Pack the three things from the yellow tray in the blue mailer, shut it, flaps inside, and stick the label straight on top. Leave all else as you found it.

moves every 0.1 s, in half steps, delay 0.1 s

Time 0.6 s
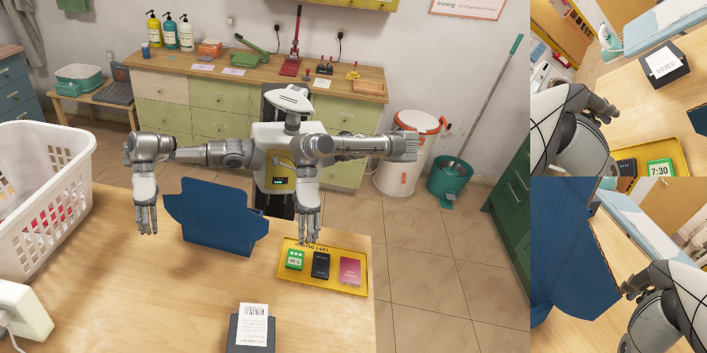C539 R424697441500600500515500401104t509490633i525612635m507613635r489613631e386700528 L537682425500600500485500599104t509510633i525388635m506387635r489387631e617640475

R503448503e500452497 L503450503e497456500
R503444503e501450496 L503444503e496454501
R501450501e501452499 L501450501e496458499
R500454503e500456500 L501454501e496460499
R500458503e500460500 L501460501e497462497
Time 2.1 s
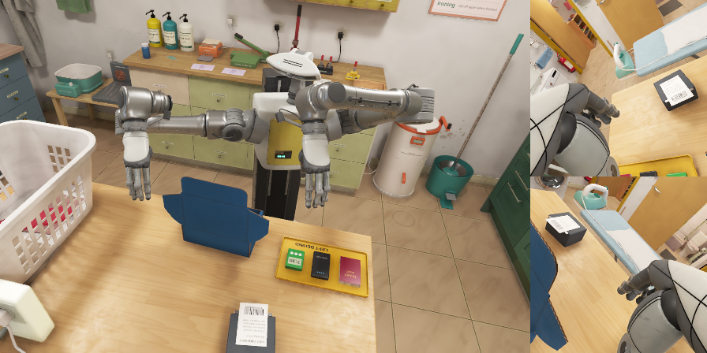C539 R424661441500600500515500401104t509490633i525612635m507613635r489613631e386664527 L537646425500600500485500599104t509510633i525388635m506387635r489387631e617605475

R503454503e500456500 L503456503e497460497
R501452501e501454499 L503454503e496458499
R501454501e500456500 L503454503e496458499
R503456503e500458500 L501456504e496460499
R501458504e500460500 L501460504e497462497
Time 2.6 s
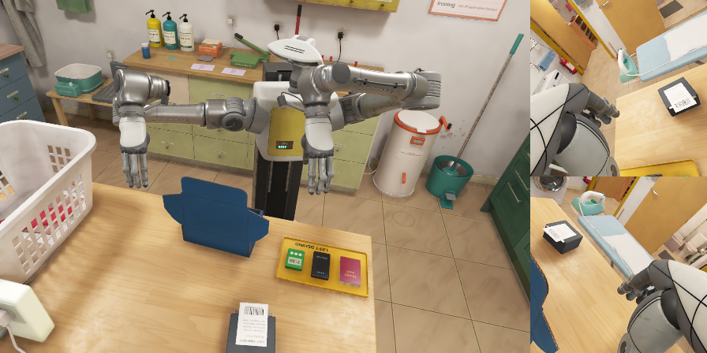C539 R424649441500600500515500401104t509490633i525612635m507613635r489613631e386652527 L537634425500600500485500599104t509510633i525388635m506387635r489387631e617593475

R501458504e500458500 L503458503e497462497
R503458503e500458500 L503458503e497462497
R503456503e500458500 L503458503e496462499
R503460503e500460500 L503460503e496464499
R503468503e500466500 L503466503e496466496
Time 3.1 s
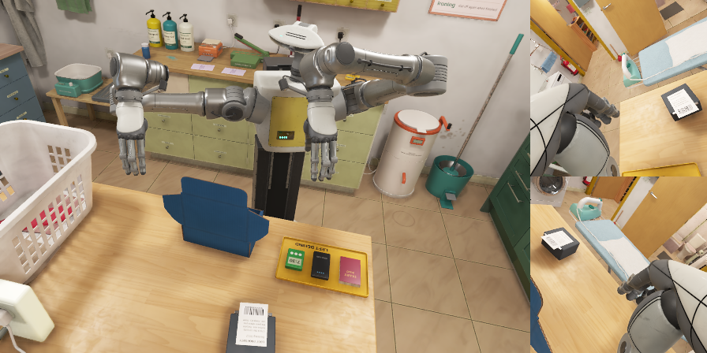C539 R424638441500600500515500401104t509490633i525612635m507613635r489613631e386641527 L537623425500600500485500599104t509510633i525388635m506387635r489387631e617582475

R503476503e500474503 L501476504e497472494
R501484504e500484503 L500488503e497484494
L501494501
R501496501
hold
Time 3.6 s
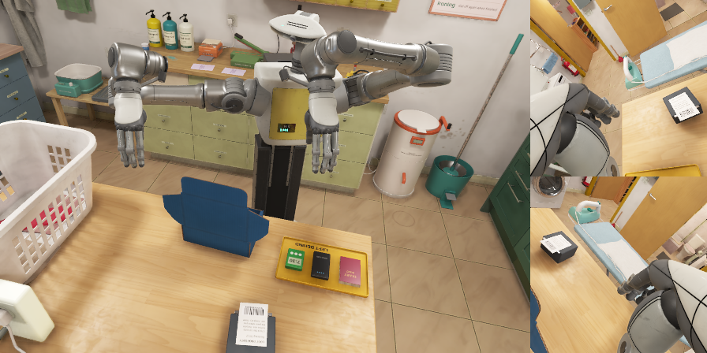C539 R424633441500600500515500401104t509490633i525612635m507613635r489613631e386636528 L537618425500600500485500599104t509510633i525388635m506387635r489387631e617576475

hold
hold
B499500498
B493499489
B484497475
B475495461
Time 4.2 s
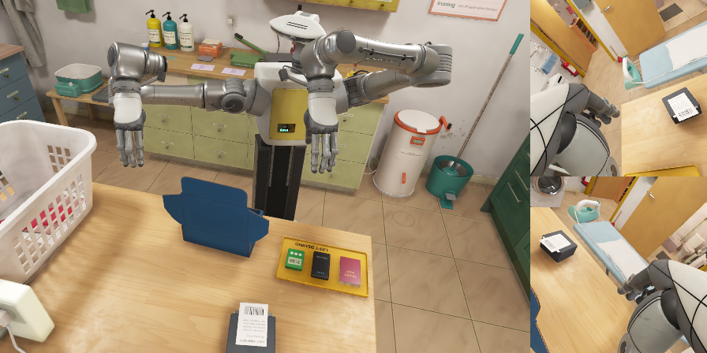C539 R423633442500600500515500401104t509490633i525612635m507613635r489613631e385636531 L536618425500600500485500599104t509510633i525388635m506387635r489387631e616576475

B467494449
B461494438
B457494431
B454493428
B453493427
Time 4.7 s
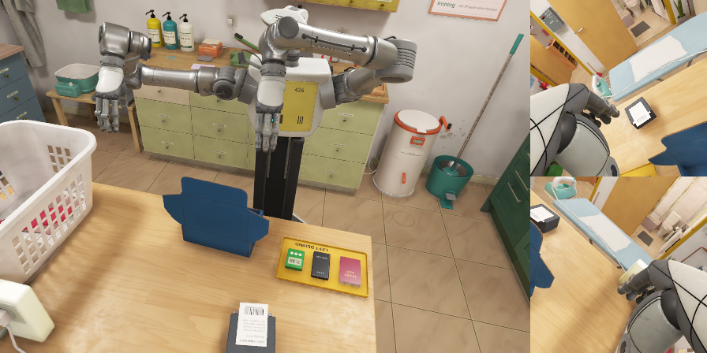C539 R394633487500600500494500400104t509490633i525612635m507613635r489613631e377636580 L502618447500600500506500600104t509510633i525388635m506387635r489387631e591576479

B455494430
B460495436
B466495445
B473495455
B481496469
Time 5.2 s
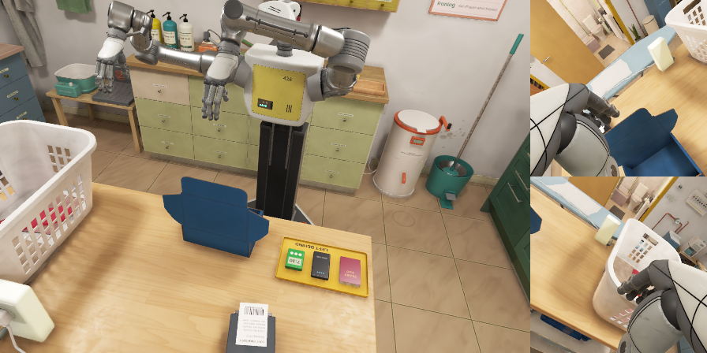C539 R375633548500600500469500405104t509490633i525612635m507613635r489613631e380635641 L469618483500600500531500595104t509510633i525388635m506387635r489387631e563576490

B490498484
hold
hold
hold
hold
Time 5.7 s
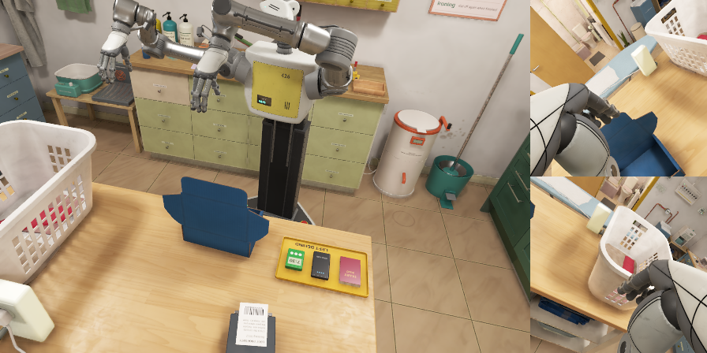C539 R372633561500600500464500407104t509490633i525612635m507613635r489613631e383635656 L462618490500600500536500593104t509510633i525388635m506387635r489387631e557576494

hold
hold
hold
R504498499
hold
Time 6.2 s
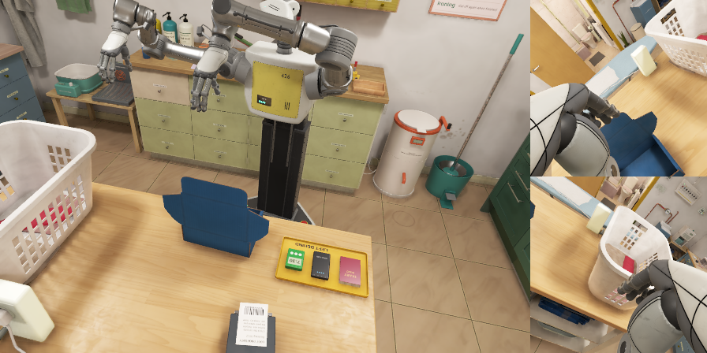C539 R372633562500600500464500407104t509490633i525612635m507613635r489613631e383636656 L462618491500600500536500593104t509510633i525388635m506387635r489387631e557576494

hold
hold
R506496497499498501500
R510494487497494506500
R517494478496488510500e500482497
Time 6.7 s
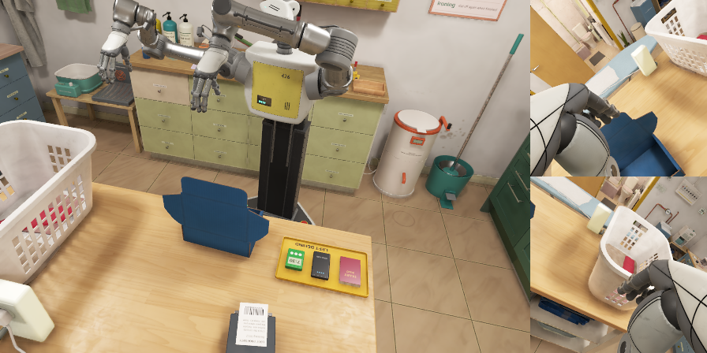C539 R372633561500600500464500407104t509490633i525612635m507613635r489613631e383636655 L462618491500600500536500593104t509510633i525388635m506387635r489387631e557576494

R525492468494484511500e500478497
R532492461491480514500e500478497
R538492453490476515500e500470494
R545492448488472517500e500470494
R556494440487466521500e500466494
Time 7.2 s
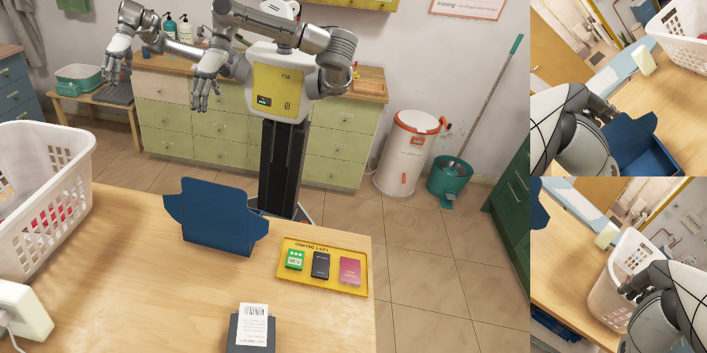C539 R378632551489599493480491402104t509490633i525612635m507613635r489613631e383630655 L462618491500600500536500593104t509510633i525388635m506387635r489387631e557576494

R565498435484460524500e502462490
R560498433481454529500
R526492435474450542500
R484482440469454558500e492524486
R460474444466458566500e488546484
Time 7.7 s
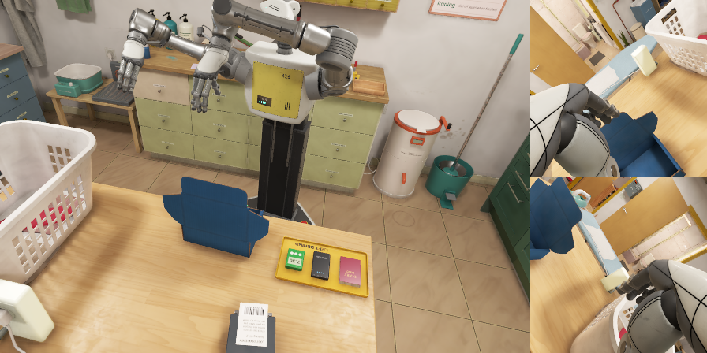C539 R390630533469590471523477405104t509490633i525612635m507613635r489613631e383621652 L463618491500600500536500593104t509510633i525388635m506387635r489387631e557576494

R460468441465458576500e488548481
R468466439465460584500e488548476
R485460436465460593500e486550466
R504456435464462598500e484554460
R524456435462462604500e485552453
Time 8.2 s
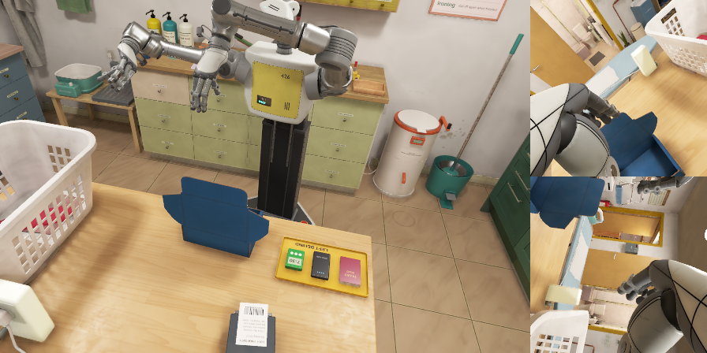C539 R379620514439540431571488430104t509490633i525612635m507613635r489613631e379633646 L462618491500600500536500593104t509510633i525388635m506387635r489387631e557576494

R548444437459464615500e487542449 Le494504500
R566412453454470628500e488506453
R580388479454478634500e493464470
R595392500457482637500e497442486
R607418513461482638500e502438493
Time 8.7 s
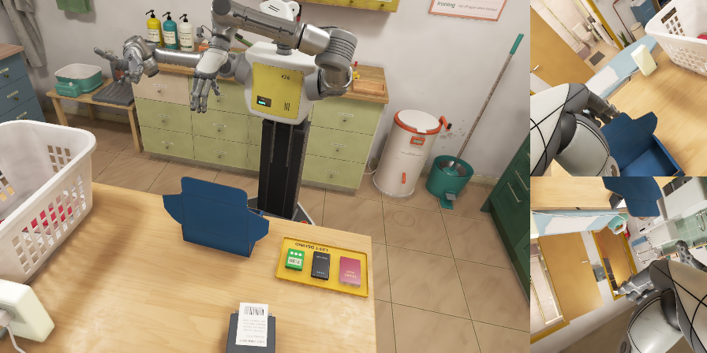C539 R393597500468452418567549445104t509490633i525612635m507613635r489613631e376636635 L462618490500600500536500593104t509510633i525388635m506387635r489387631e557576494

R613456519467480638500e504440493
R607486522468480634500e506448497
R594516520471484625500e503468494
R583528520473484616500e499484490
R565544515476486610500
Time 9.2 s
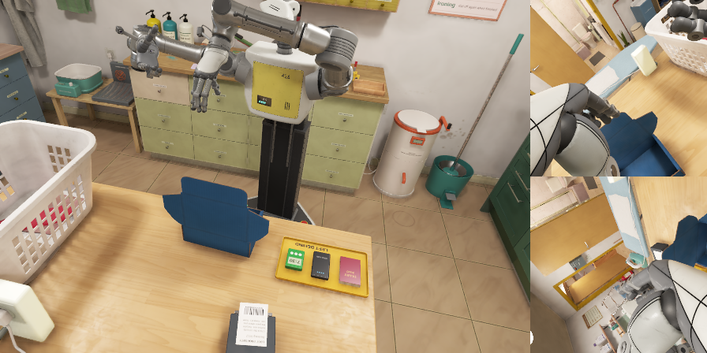C539 R424587505556444439494570429104t509490633i525612635m506613635r489613631e378621635 L462618491500600500536500593104t509510633i525388635m506387635r489387631e557576494

R547560511478488607500
R527570505483490603500e499492487
R514574500486490600500e496498482
R504576496489488597500e495502474
R494574491491488595500
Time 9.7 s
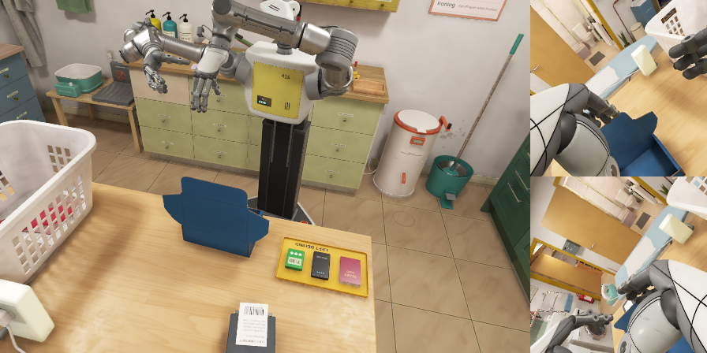C539 R436607507588510453452526416104t509490633i525612635m506613635r489613631e378618632 L462618491500600500536500593104t509510633i525388635m506387635r489387631e557576494

R485568487494488589500
R475558485497490583500
R465548484497494578500
R459536484499496571500
R458526482500498564500
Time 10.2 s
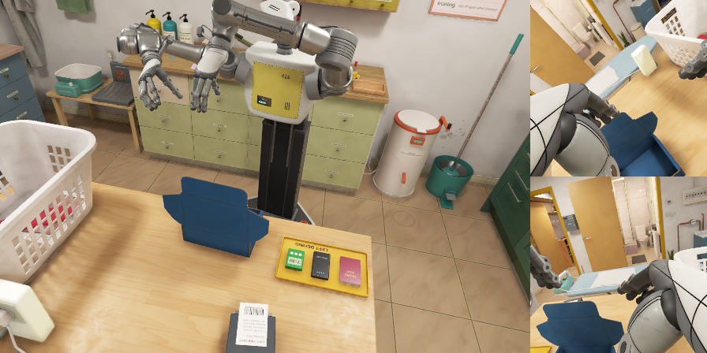C539 R429628503558570458458482411104t509490633i525612635m506613635r489613631e376618625 L462618491500600500536500593104t509510633i525388635m506387635r489387631e557576494

R456518484501500555500e499494473
R461512485501500547500e499494479
R465506490501502538500e500492483
R473502492501502530500e500496483
R482498495501502524500
